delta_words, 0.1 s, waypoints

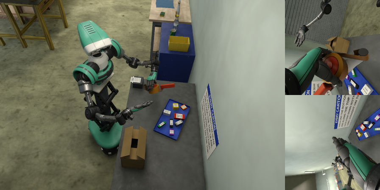R 24 1056 898, 21 -52 83, 82 56 14, 29, tips 55 104 75, 27 143 97, 4 153 101, -18 145 98, -40 123 85. L 131 1321 1226, 28 87 -41, 63 15 76, 96, tips 15 11 123, 21 -108 123, 4 -106 125, -12 -104 123, -27 -97 106. Base. Camera 2457, 2 76 65, 100 -3 0

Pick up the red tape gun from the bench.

R left 1 away 1 close 1t501500499i500500500m500500500r500500499l500500500 L left 16 up 7 near 23 tipnear 2 cw 5 tipright 3 close 8t498452502i498520505m501523500r502507501l501501500 B500500500
